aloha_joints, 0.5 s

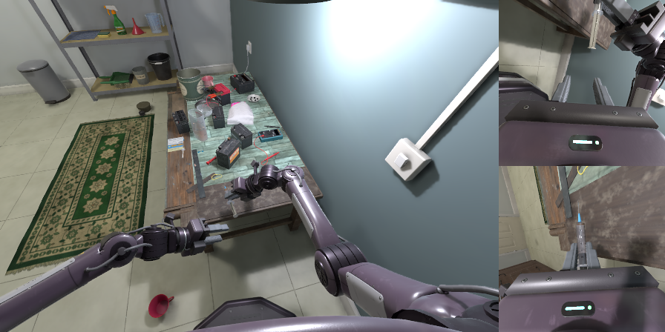R joints 27 -1 -6 57 -66 -42 -111, 567 21 79, 17 67 -72, 8 -74 -67, 15. L joints 18 57 -57 112 -26 -1 -47, 401 54 123, 28 -78 -57, 29 -49 82, 42. Torso joints 461. Camera 132 -8 750, 66 -7 -75, -11 -99 0
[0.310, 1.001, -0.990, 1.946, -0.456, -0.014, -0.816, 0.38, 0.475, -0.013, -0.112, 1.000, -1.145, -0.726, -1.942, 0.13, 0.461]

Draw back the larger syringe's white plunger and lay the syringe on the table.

[0.301, 1.015, -0.988, 1.962, -0.450, -0.013, -0.814, 0.38, 0.575, 0.086, -0.299, 0.987, -0.954, -0.845, -2.051, 0.07, 0.461]
